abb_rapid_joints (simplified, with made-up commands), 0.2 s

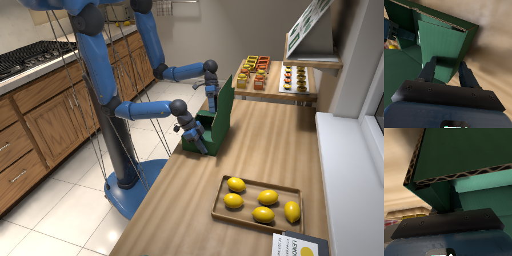R joints -3 -6 106 -4 -70 8, 504 -208 29, 49 -4 -87, 9 100 0, 13. L joints -11 4 104 28 -89 15, 493 27 91, 20 -52 -83, 6 85 -52, 55. Torso joints 707. Base. Camera 742 -1033 728, -28 78 -56, 95 29 -6
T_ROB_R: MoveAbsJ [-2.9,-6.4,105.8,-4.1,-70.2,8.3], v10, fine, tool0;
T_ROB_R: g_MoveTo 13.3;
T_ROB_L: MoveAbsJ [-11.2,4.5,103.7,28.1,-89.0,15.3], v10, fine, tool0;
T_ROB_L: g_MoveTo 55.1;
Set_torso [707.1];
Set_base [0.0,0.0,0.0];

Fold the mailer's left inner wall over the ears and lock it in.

T_ROB_R: MoveAbsJ [-3.1,-6.7,104.4,-4.4,-68.1,8.6], v40, fine, tool0;
T_ROB_R: g_MoveTo 4.1;
T_ROB_L: MoveAbsJ [-15.5,3.9,101.9,20.2,-83.5,16.9], v200, fine, tool0;
T_ROB_L: g_MoveTo 53.1;
Set_torso [706.3];
